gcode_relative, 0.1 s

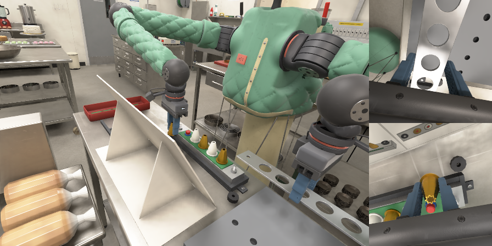R 572 68 912, 1 0 -100, -2 -100 0, 28. L 490 496 964, 0 0 -100, 100 5 0, 52. Camera 889 602 1273, -50 -73 -47, -84 53 7

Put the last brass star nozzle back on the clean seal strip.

T1 G91 G1 X-14.2 Y2.9 Z6.2 A0.0 B-0.3 C-9.8 S23.1
T2 G91 G1 X0.0 Y-0.1 Z0.0 A0.0 B0.0 C0.0 S41.6
